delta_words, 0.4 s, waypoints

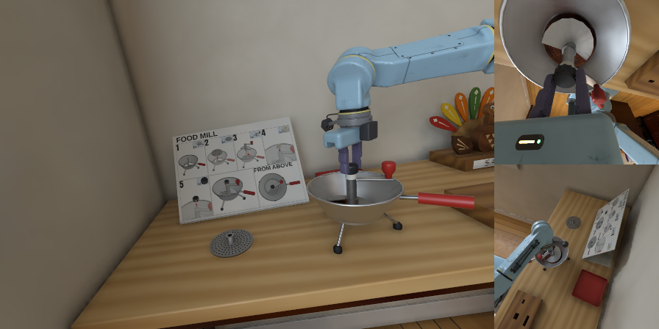R 221 174 492, -1 100 1, 86 0 51, 32. Camera 338, -4 26 96, 99 17 0

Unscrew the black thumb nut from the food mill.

R left 1 down 3 near 1 tipaway 0 open 10
